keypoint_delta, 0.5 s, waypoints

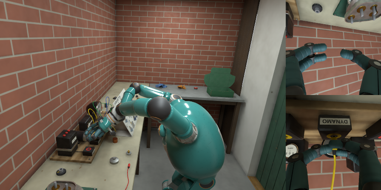R -309 681 1139, -75 66 -2, 4 1 -100, 0, tips 0 -11 129, 12 0 126, -12 11 131. L -271 512 833, -76 58 -29, 29 -10 -95, 26, tips 0 22 130, 12 -21 130, -12 -21 130. Base. Camera 752, 1 31 95, 100 -4 0

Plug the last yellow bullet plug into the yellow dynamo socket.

R498514500502502500502502500t500512492i500499499m500484491 L499500500t500500500i500500500m500500500 B500500500
